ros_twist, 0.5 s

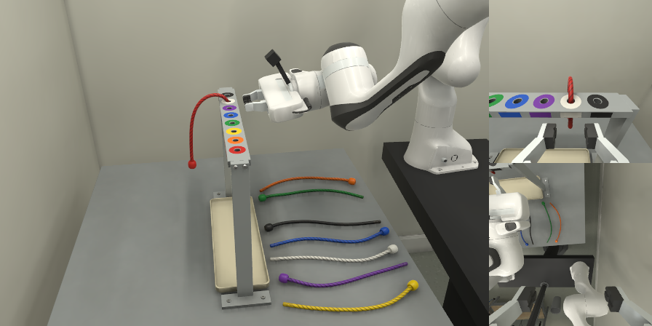R 479 -274 1321, 0 0 -100, 0 -100 0, 80. L 636 -34 1094, 99 9 -12, 9 -100 0, 32. Camera 650 961 1494, 0 -87 -49, -100 2 -3

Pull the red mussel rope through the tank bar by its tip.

right_twist: {linear: {x: 0.000, y: 0.000, z: 0.000}, angular: {x: 0.00, y: 0.00, z: 0.00}}
right_gripper: {position: 0.080}
left_twist: {linear: {x: 0.004, y: -0.001, z: -0.045}, angular: {x: 0.01, y: -0.05, z: 0.00}}
left_gripper: {position: 0.032}
